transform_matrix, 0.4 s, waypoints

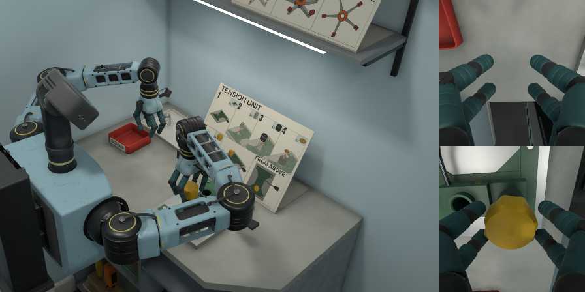R 428 -33 914, 0 0 -100, -100 -3 0, 55, tips 18 -35 131, 19 36 131, -19 35 131, -19 -35 131. L 489 259 956, 0 0 -100, 5 -100 0, 38, tips 19 27 131, 19 -27 131, -19 -27 131, -19 27 131. Base. Camera -365 -979 1954, 57 59 -58, 75 -66 6
right matrix: 0.032 -0.999 0.003 0.428 -0.999 -0.032 0.000 -0.033 0.000 -0.003 -1.000 0.914; gripper: 0.055; thumb: 0.018 -0.035 0.131; index: 0.019 0.036 0.131; middle: -0.019 0.035 0.131; ring: -0.019 -0.035 0.131
left matrix: 0.999 0.054 -0.003 0.489 0.054 -0.999 -0.001 0.259 -0.003 0.001 -1.000 0.956; gripper: 0.038; thumb: 0.019 0.027 0.131; index: 0.019 -0.027 0.131; middle: -0.019 -0.027 0.131; ring: -0.019 0.027 0.131
base: 0.000 0.000 0.000

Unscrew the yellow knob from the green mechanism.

right matrix: -0.836 -0.549 0.001 0.428 -0.549 0.836 -0.004 -0.034 0.001 -0.003 -1.000 0.914; gripper: 0.048; thumb: 0.019 -0.029 0.131; index: 0.019 0.030 0.131; middle: -0.019 0.029 0.131; ring: -0.019 -0.029 0.131
left matrix: 0.999 0.054 -0.002 0.489 0.054 -0.999 -0.001 0.259 -0.002 0.001 -1.000 0.956; index: 0.019 -0.027 0.132; middle: -0.019 -0.027 0.132; ring: -0.019 0.027 0.132
